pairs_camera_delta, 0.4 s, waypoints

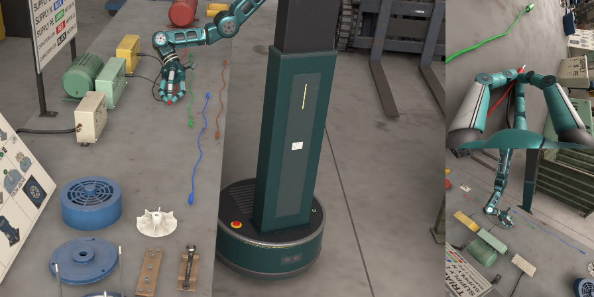R -194 -187 1932, -7 88 -48, -85 -30 -44, 3, tips 0 -14 152, 3 2 148, -11 6 152. Base. Camera 815, 5 -87 -49

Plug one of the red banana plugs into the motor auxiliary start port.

position x=-3 y=-14 z=-8 rotation rx=-0.8 ry=-0.6 rz=+3.7 grip=-3 thumb thumb_x=+0 thumb_y=+8 thumb_z=-4 index index_x=-2 index_y=-1 index_z=-1 middle middle_x=+11 middle_y=-6 middle_z=-6
